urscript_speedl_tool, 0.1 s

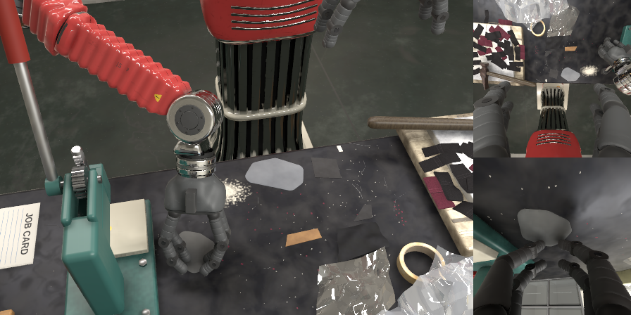R -74 656 356, -4 83 -55, 100 0 -7, 19, tips 18 -18 146, 18 17 146, -18 17 147, -18 -17 147. L 184 334 527, 0 100 0, -98 0 -18, 126, tips 18 74 147, 18 -74 147, -18 -74 147, -18 74 147. Camera 682, -1 75 66, 100 1 0

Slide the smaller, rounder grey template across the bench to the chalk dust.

speedl(in_tool([0.139, -0.017, -0.090, 0.00, 0.00, 0.00]), a=5) # right
rq_move(214) # right
set_thumb([0.000, 0.000, 0.000]) # right
set_index([0.000, 0.000, 0.000]) # right
set_middle([0.000, 0.000, 0.000]) # right
set_ring([0.000, 0.000, 0.000]) # right
speedl(in_tool([0.000, 0.000, 0.000, 0.00, 0.00, 0.00]), a=5) # left
rq_move(0) # left
set_thumb([0.000, 0.000, 0.000]) # left
set_index([0.000, 0.000, 0.000]) # left
set_middle([0.000, 0.000, 0.000]) # left
set_ring([0.000, 0.000, 0.000]) # left
